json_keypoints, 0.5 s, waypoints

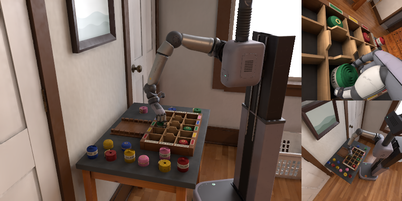R 437 -62 51, 0 0 -100, -35 94 0, 30, tips 13 11 105, 13 69 105, 5 38 53, -9 36 47. Base. Camera 659 1192 679, -12 -92 -36, -99 14 -2
{"arm": {"points": [437.2, -62.0, 171.4, 446.1, -85.6, 51.5, 428.6, -38.9, 51.3], "thumb": [12.7, 10.6, 104.7], "index": [12.8, 68.6, 105.4], "middle": [5.3, 37.5, 52.6], "ring": [-8.6, 36.1, 47.0]}, "base": [0.0, 0.0, 0.000]}

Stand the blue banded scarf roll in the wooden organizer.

{"arm": {"points": [447.4, -67.2, 219.6, 456.9, -93.1, 99.5, 437.6, -40.3, 99.7], "thumb": [12.8, 5.5, 104.7], "index": [13.1, 73.3, 105.4], "middle": [5.3, 35.4, 58.9], "ring": [-8.6, 34.0, 52.8]}, "base": [-0.4, 0.3, 0.000]}
